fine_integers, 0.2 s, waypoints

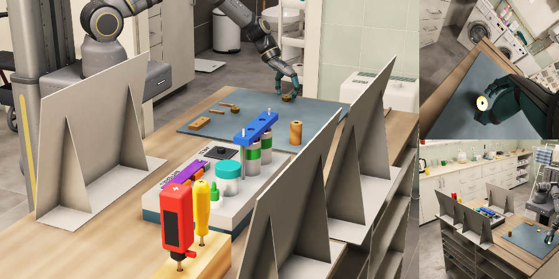R 485 364 35, 0 0 -100, 96 -27 0, 40, tips 13 13 105, 20 65 106, 5 65 105. Base. Camera 1119 -1451 689, -41 82 -39, 90 44 -1
48505,36440,3502,-25032,-18960,-7,4031,1310,1252,10474,1950,6546,10575,544,6540,10539,0,0,0

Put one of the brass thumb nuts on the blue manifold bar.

48595,36490,2287,-25032,-18960,-16,4061,1297,1203,10475,1945,6533,10574,540,6546,10535,-2,13,-1
